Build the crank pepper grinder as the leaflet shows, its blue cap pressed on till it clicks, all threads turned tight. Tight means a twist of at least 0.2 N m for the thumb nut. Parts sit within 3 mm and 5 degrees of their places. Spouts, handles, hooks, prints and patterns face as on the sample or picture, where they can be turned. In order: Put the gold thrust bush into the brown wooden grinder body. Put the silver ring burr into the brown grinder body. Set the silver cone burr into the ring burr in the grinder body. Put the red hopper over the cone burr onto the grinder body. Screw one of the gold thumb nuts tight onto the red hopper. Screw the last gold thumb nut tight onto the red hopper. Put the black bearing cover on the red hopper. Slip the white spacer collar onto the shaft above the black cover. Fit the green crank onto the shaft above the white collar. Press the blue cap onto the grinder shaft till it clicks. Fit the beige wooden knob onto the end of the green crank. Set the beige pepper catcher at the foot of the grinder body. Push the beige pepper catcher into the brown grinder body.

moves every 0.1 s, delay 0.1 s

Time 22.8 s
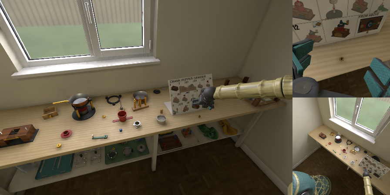C536 R604662446513585552597500475112e646548328

hold
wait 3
R499499499
hold
hold
R499506499
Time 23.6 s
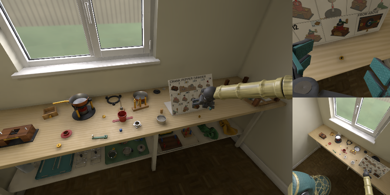C536 R604662445513585551597500474112e646548328

R499514499500500499463
R499521500
R499522501
R499520500
R499515499
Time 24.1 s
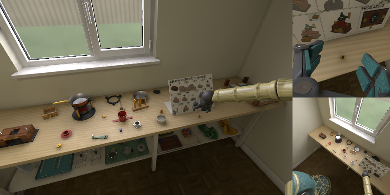C536 R604670445514585551597499474074e644551331

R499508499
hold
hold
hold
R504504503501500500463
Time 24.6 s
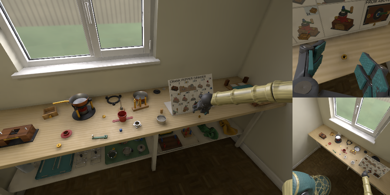C536 R604674446514585551597500474075e643553332

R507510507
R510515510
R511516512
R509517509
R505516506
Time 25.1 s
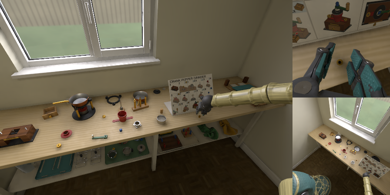C536 R609681450514585551597500474038e641556335

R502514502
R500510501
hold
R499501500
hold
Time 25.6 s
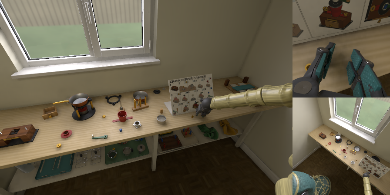C536 R610687451514584552597500474038e639560338

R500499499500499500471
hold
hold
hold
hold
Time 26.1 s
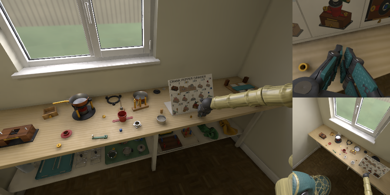C536 R610687451513585552597500475008e639560338

hold
R499490500
R497481499500500500540
R487474497500499500540
R476475495500498500540
R467480495500497500540
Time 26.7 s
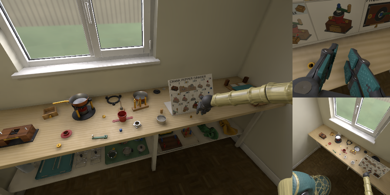C536 R606679451513584552597500476039e640556336

R465487495500497500525
R470494496500497500500
R478498497
R488499498500499500500
hold
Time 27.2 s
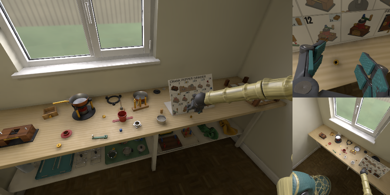C536 R592674449511584553598500480075e637552338

hold
hold
R500508502499500500463
R500517505
R500523505
R500523504
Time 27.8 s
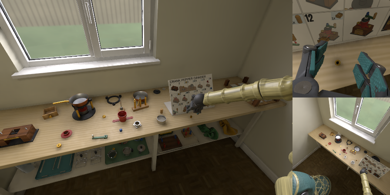C536 R592678450510585552598500481059e635554340

R500519502
R500513500
R499506499
hold
hold
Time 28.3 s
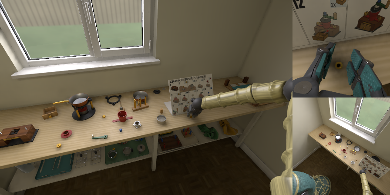C536 R592687451510585552598500481038e632559343

R500500500500500501471
hold
R500499499500500500500
hold
R499499500
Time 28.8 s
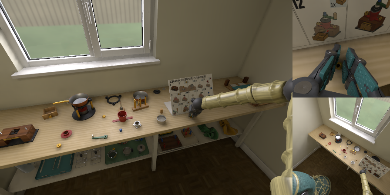C536 R592687451510585552598501481015e633559343

hold
hold
hold
R499490499
R496479497500499500500
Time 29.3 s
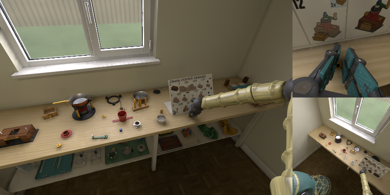C536 R592687451510585552598500481015e633559343

R487473490500498500500
R476473482500497500500e508487490
R465475475500496500500e506486491
R458478470499494500500e503488494
R454481468499493500500
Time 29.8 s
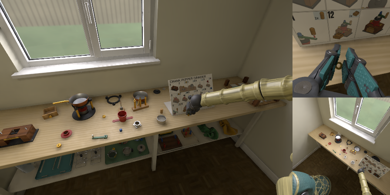C536 R580674442507585553599501486015e636552339

R453483467500493500500
R452486466500492500500
R452487466500492500500
R452489466499492500500
R452490465499491500500
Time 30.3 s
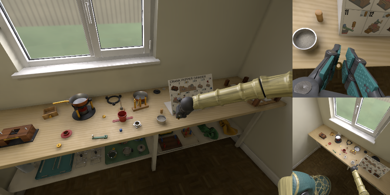C536 R555665424500585553600500500015e635546338

R452489466500490500500
R452490466500490500500
R452491466499491500500
R452491466499491501500
R451491465500490501500
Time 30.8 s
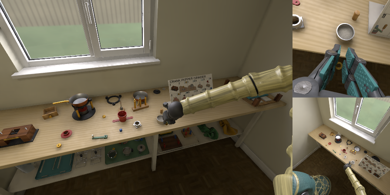C536 R530660406491585552598500517015e628542342

R452491465500490500500
R452492466500490500500
R452493466499490500500
R452493466499490500500
R453492466500491501500
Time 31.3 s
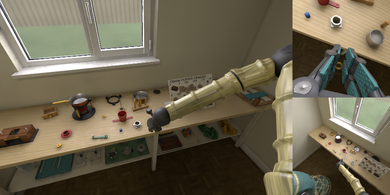C536 R504656388482585549594500535015e614537350

R458493470500492501500
R465494474500494500500
R473496481500495500500
R480497486
R490498493499498501500
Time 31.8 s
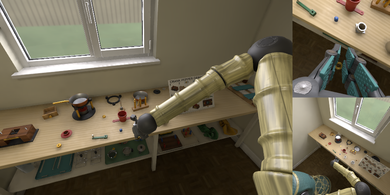C536 R485653374476585547589500546015e597535358

hold
hold
hold
hold
hold
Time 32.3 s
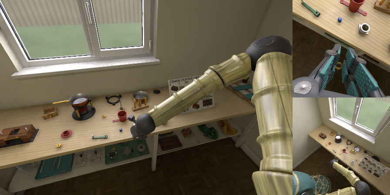C536 R483652373475585546588501547015e596534358

B500500502
B500500507
B500500515
B500500523
R498500499 B500500532
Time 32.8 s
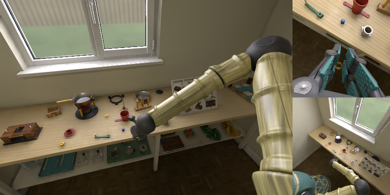C536 R483652373474585546588501547015e597534357

B500500539
R498500500 B500500546
B500500553
B500500559
B500500564
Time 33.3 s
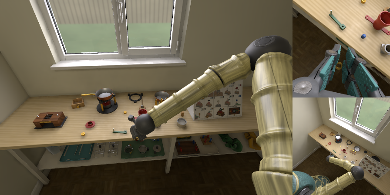C536 R483652373475585546588501547015e598534356

B500500569
R499499499 B500500574
B500500578
B500500580
R499500500 B500500582
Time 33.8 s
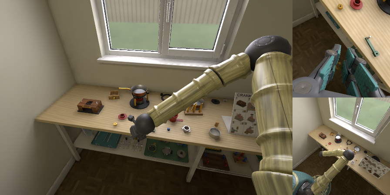C536 R483652373475585546588501547015e599534355

B500500584
B500500584
B500500583
B500500582
B500500581
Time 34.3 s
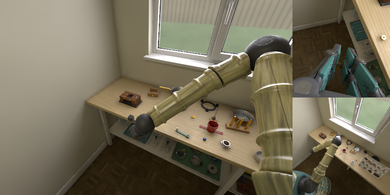C536 R483652373475585546588501547015e599534355

B500500578
B500500574
B500500569
B500500564
B500500559
